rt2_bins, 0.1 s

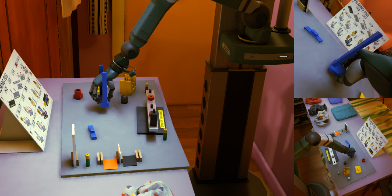R 137 -633 62, -4 -1 -100, 16 -99 0, 28, tips 15 25 124, 23 68 125, 6 68 125. Base. Camera 1705 -645 885, -88 11 -46, 11 99 4

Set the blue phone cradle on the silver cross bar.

0 128 128 128 128 128 128 220 128 128 128 128 128 128 128 128 128 145 128 128
